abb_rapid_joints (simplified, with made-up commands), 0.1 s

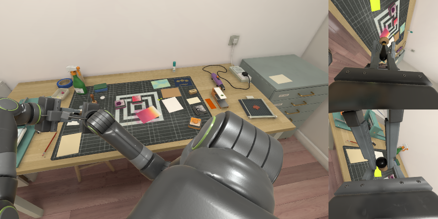R joints 18 6 109 -6 -63 -40, 648 -261 285, 89 -11 -44, 27 -65 71, 48. L joints 69 -18 35 44 -77 44, 627 -231 318, -3 -75 -66, 27 -65 71, 21. Torso joints 809. Camera 104 -70 764, 40 -59 -69, -82 -57 0
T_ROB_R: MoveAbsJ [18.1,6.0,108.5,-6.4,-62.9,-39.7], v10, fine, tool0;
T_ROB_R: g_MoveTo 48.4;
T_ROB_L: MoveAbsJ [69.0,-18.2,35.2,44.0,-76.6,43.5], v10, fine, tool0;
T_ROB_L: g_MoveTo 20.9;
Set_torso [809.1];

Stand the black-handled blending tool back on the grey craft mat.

T_ROB_R: MoveAbsJ [18.1,6.0,108.5,-6.3,-62.9,-39.7], v10, fine, tool0;
T_ROB_R: g_MoveTo 42.4;
T_ROB_L: g_MoveTo 0.2;
